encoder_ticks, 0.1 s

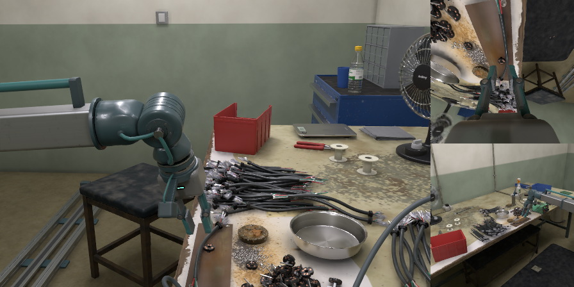R joints -1 94 205 176 15 -81 96, 937 77 75, 21 26 -94, -98 12 -18, 22. Torso joints 503. Base. Camera 1013 -608 448, -6 95 -30, 100 6 0
2034,3116,205,176,2218,1122,3138,22,503,0,0,2048

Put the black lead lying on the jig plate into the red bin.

2034,3115,205,176,2216,1121,3133,23,503,0,0,2048
